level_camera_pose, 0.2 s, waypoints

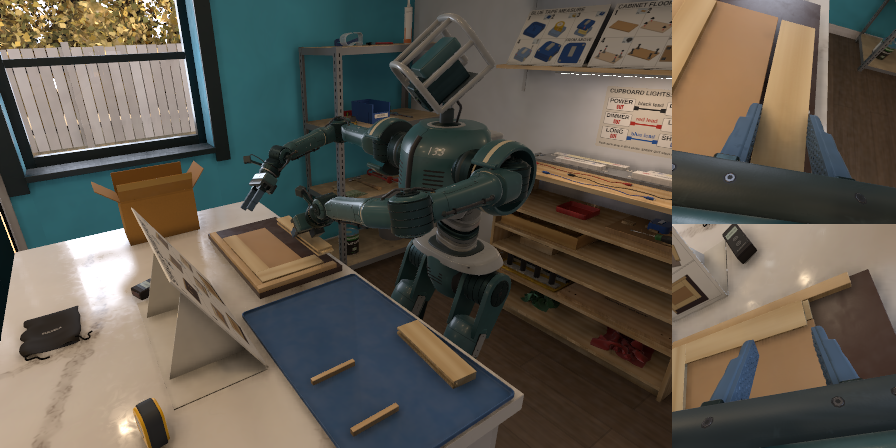R -307 497 1301, -50 67 -54, -51 27 81, 54. L -119 529 1165, -40 63 67, 85 -1 52, 44. Base. Camera 626, -1 40 92, 100 3 0
R423624575450567446449527581054 L470632541460563567585499552044 B500500500

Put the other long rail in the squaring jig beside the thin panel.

L465633553460563566585499553034
